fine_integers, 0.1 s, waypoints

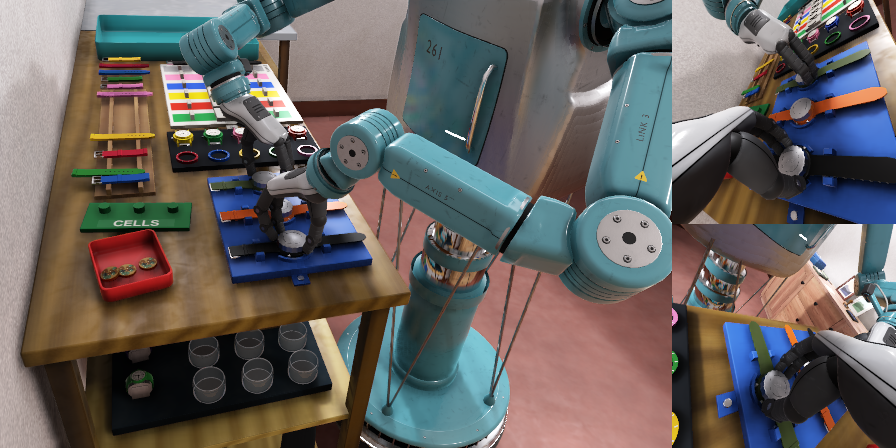R 399 -119 838, 0 0 -100, -46 89 0, 40, tips 15 19 124, 24 74 125, 6 74 125. L 435 56 837, 0 0 -100, -45 89 0, 41, tips 15 -18 124, 24 -74 125, 6 -74 125. Base. Camera 735 593 1297, -47 -67 -57, -86 51 11
39913,-11889,83777,7382,-30525,-47,4021,1530,1851,12426,2393,7363,12545,638,7380,12523,43542,5625,83685,-7321,30536,-38,4103,1467,-1812,12434,2400,-7413,12522,613,-7416,12474,0,0,0

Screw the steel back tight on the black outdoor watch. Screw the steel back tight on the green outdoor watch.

39903,-11886,83689,1560,-31372,-49,2288,1630,3351,12126,2293,6763,12445,638,6880,12323,43540,5558,83649,-1498,31370,-42,2340,1567,-3212,12234,2300,-6913,12422,613,-6916,12374,-38,39,0
